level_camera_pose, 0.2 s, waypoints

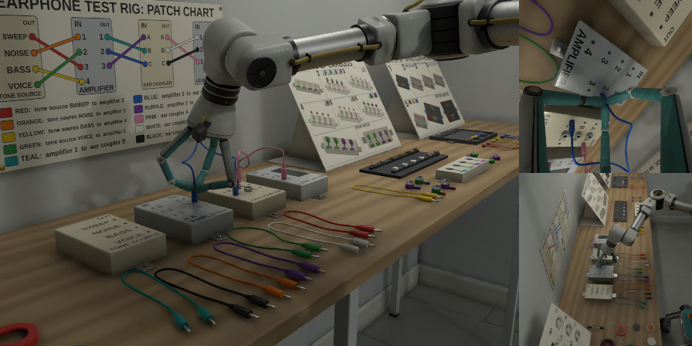R -124 279 906, -28 93 24, -71 -37 60, 3, tips 0 -6 166, 8 4 167, -8 4 167. Base. Camera 318, 0 25 97, 100 0 0
R469570477472593524429463560003t500500500i500500500m500500500 B500500500

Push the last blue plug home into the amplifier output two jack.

R469571477472593524429463560000t500502499i496498499m503499499
